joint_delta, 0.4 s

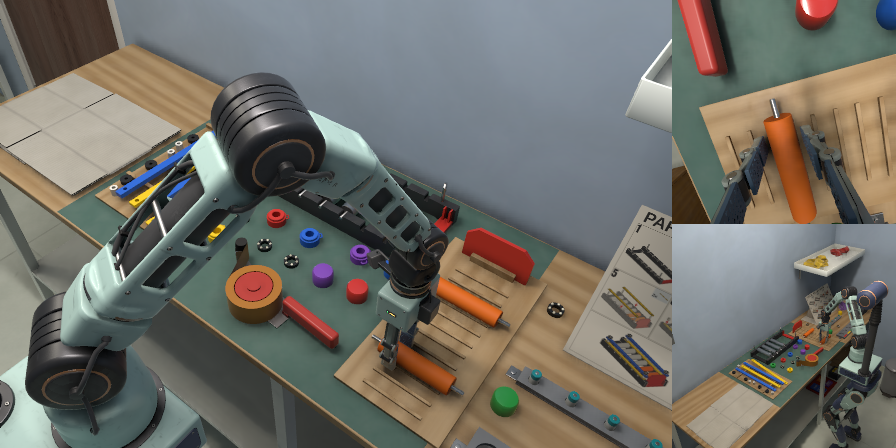R joints 37 37 12 109 -12 34 72, 444 -218 41, 0 0 -100, 100 0 0, 48. Torso joints 370. Base. Camera -99 -469 924, 57 42 -70, 61 -79 2

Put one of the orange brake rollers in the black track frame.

R493500495499497501506459
